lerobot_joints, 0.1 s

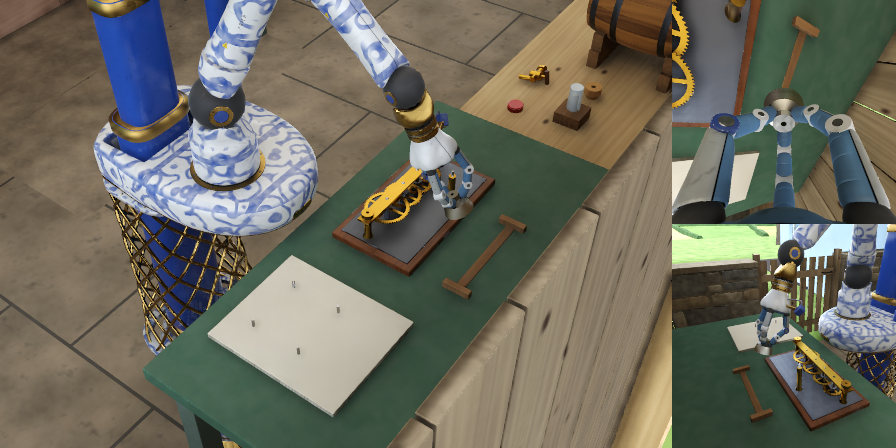R joints -52 20 -40 119 33 25 0, 523 144 975, 39 12 -91, 91 -21 36, 20, tips 0 -18 146, 15 9 147, -15 9 147. Torso joints 532. Base. Camera 1107 -922 2094, -45 55 -70, 79 61 -4
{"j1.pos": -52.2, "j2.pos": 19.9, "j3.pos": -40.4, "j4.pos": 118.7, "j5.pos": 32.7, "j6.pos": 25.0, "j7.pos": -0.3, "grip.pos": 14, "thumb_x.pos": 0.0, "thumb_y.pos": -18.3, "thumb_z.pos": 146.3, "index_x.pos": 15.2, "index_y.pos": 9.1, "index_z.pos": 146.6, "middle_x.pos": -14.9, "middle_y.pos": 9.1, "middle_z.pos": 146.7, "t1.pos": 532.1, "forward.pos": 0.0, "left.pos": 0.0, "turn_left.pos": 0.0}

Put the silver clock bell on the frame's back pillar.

{"j1.pos": -58.6, "j2.pos": 22.2, "j3.pos": -43.6, "j4.pos": 111.5, "j5.pos": 25.8, "j6.pos": 38.9, "j7.pos": 8.9, "grip.pos": 3, "thumb_x.pos": 0.0, "thumb_y.pos": -5.4, "thumb_z.pos": 140.6, "index_x.pos": -0.8, "index_y.pos": 0.9, "index_z.pos": 137.5, "middle_x.pos": 1.9, "middle_y.pos": -0.2, "middle_z.pos": 137.6, "t1.pos": 532.1, "forward.pos": -0.2, "left.pos": 0.1, "turn_left.pos": 0.0}
